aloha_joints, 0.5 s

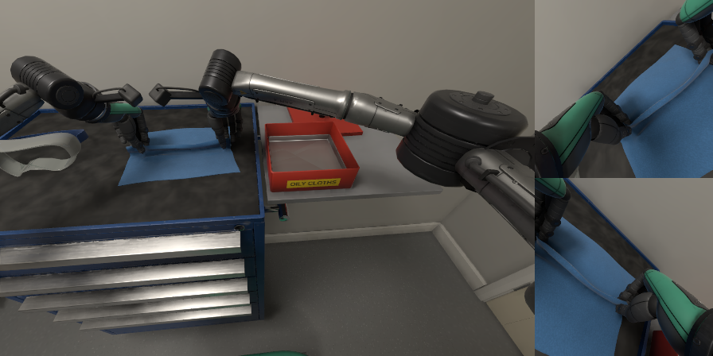R joints 93 13 -84 80 -127 75 -118, 596 60 980, 1 0 -100, 99 14 1, 0, tips 15 37 125, 21 49 125, 4 47 126, -12 47 121, -28 49 109. L joints 67 55 -52 100 56 -73 32, 590 253 982, 1 0 -100, -99 10 -1, 0, tips 13 -37 125, 20 -50 125, 3 -47 125, -12 -47 122, -28 -49 109. Torso joints 252. Base. Head -6 39. Camera 136 -8 1306, 70 -7 -71, -10 -100 1
[1.174, 0.967, -0.906, 1.744, 0.985, -1.268, 0.551, 0.00, 0.013, -0.037, 0.125, 0.020, -0.050, 0.125, 0.003, -0.047, 0.125, -0.012, -0.047, 0.122, -0.028, -0.049, 0.109, 1.621, 0.228, -1.474, 1.397, -2.224, 1.308, -2.061, 0.00, 0.015, 0.037, 0.125, 0.021, 0.049, 0.125, 0.004, 0.047, 0.126, -0.012, 0.047, 0.121, -0.028, 0.049, 0.109, 0.252, 0.000, 0.000, 0.000, -0.096, 0.679]

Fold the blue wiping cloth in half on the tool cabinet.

[1.228, 0.947, -0.882, 1.739, 1.012, -1.338, 0.540, 0.00, 0.017, -0.059, 0.117, 0.020, -0.039, 0.121, 0.004, -0.042, 0.123, -0.012, -0.047, 0.122, -0.028, -0.049, 0.109, 1.668, 0.215, -1.445, 1.384, -2.183, 1.348, -2.085, 0.00, 0.017, 0.058, 0.118, 0.020, 0.037, 0.120, 0.005, 0.042, 0.122, -0.012, 0.047, 0.121, -0.028, 0.050, 0.109, 0.252, 0.000, 0.000, 0.000, -0.096, 0.678]
